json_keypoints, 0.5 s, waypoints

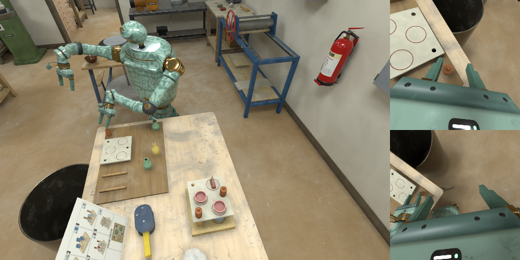R 475 -376 1078, 34 -2 -94, -7 -100 -1, 110. L 506 -118 862, 67 -5 -74, -6 -100 2, 56. Base. Camera 1107 935 1828, -61 -34 -72, -46 89 -3
{"right": {"points": [434.4, -373.8, 1190.6, 480.2, -311.5, 1078.2, 470.6, -440.9, 1077.4]}, "left": {"points": [425.6, -111.9, 951.3, 503.4, -155.9, 862.8, 508.1, -80.6, 861.6]}, "base": [0.0, 0.0, 0.000]}

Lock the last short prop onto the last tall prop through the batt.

{"left": {"points": [430.8, -100.0, 881.7, 509.3, -143.9, 793.7, 514.0, -68.5, 792.7]}, "base": [-0.2, 0.0, 0.000]}
